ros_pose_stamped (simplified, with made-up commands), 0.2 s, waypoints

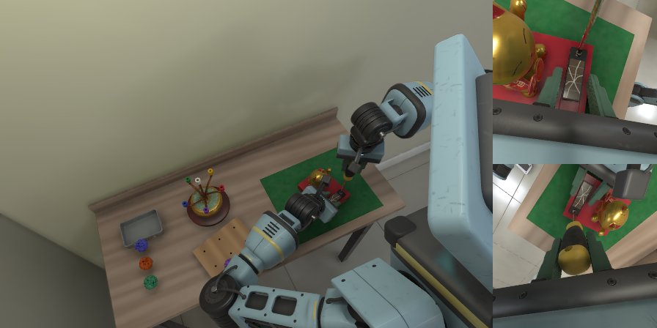R 426 35 977, 2 0 -100, 57 82 1, 33. L 415 80 826, 20 -69 -70, -97 -26 -2, 36. Base. Camera 86 445 1769, 51 -15 -84, -38 -92 -7
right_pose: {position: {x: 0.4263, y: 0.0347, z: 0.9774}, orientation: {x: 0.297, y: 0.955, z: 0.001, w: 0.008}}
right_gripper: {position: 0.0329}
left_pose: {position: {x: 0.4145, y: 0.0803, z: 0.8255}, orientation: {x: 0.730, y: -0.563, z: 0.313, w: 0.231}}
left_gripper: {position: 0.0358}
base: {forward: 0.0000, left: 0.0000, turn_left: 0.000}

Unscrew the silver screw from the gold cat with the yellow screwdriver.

right_pose: {position: {x: 0.4273, y: 0.0337, z: 0.9734}, orientation: {x: 0.297, y: 0.955, z: -0.001, w: 0.009}}
right_gripper: {position: 0.0150}
left_pose: {position: {x: 0.4147, y: 0.0804, z: 0.8257}, orientation: {x: 0.730, y: -0.563, z: 0.313, w: 0.231}}
left_gripper: {position: 0.0217}
